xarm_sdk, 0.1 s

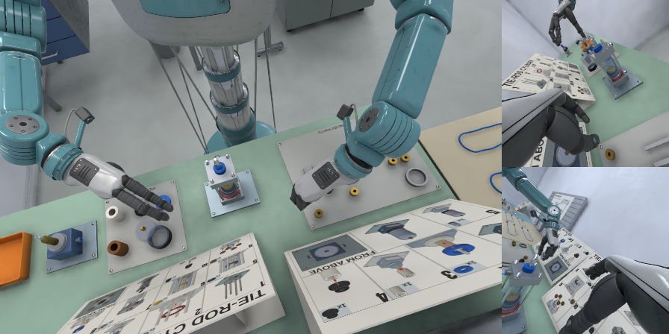R 524 -1 203, 4 47 -88, 44 78 44, 96, tips 15 -12 123, 21 106 124, 4 106 125. L 459 298 109, -1 0 -100, -59 80 1, 14, tips 15 -26 124, 16 -66 125, 6 -44 73. Base. Camera 658 256 669, -42 -15 -90, -14 99 -10
right.set_servo_cartesian([523.7, -1.0, 203.4, 153.7, -10.1, 155.4])
right.set_gripper_position(850)
right.move_thumb(15.1, -12.0, 123.1)
right.move_index(21.2, 105.7, 124.2)
right.move_middle(4.1, 106.2, 125.3)
left.set_servo_cartesian([458.6, 297.6, 109.1, 179.6, -0.3, -143.6])
left.set_gripper_position(128)
left.move_thumb(15.4, -25.5, 123.8)
left.move_index(15.5, -66.3, 124.6)
left.move_middle(6.2, -43.6, 73.1)
base.move(0.0, 0.0, 0.0)

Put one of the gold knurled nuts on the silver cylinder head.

right.move_thumb(15.0, -11.9, 123.1)
right.move_index(21.2, 105.6, 124.3)
right.move_middle(4.0, 106.1, 125.3)
left.set_servo_cartesian([461.6, 323.2, 78.8, 179.7, -0.3, -141.1])
left.set_gripper_position(177)
left.move_thumb(14.7, -22.4, 124.7)
left.move_index(15.0, -71.1, 125.2)
left.move_middle(6.2, -43.6, 74.5)
base.move(-0.1, -0.2, 0.0)
